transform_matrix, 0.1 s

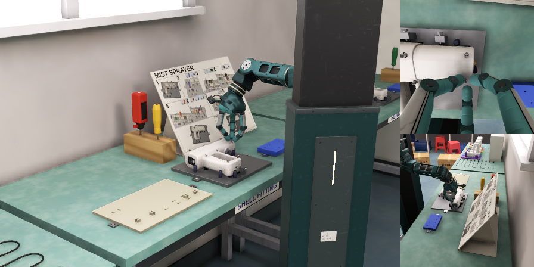R 255 220 81, 0 0 -100, 31 -95 0, 11, tips 0 -14 152, 12 7 152, -12 7 152. Base. Camera -1553 505 674, 95 -9 -30, -10 -100 0
matrix: 0.951 0.309 0.000 0.255 0.309 -0.951 0.000 0.220 0.000 0.000 -1.000 0.081; gripper: 0.011; thumb: 0.000 -0.014 0.152; index: 0.012 0.007 0.152; middle: -0.012 0.007 0.152
base: 0.000 0.000 0.000

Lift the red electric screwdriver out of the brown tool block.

matrix: 0.951 0.309 0.000 0.255 0.309 -0.951 0.000 0.220 0.000 0.000 -1.000 0.084; gripper: 0.012; middle: -0.013 0.007 0.152
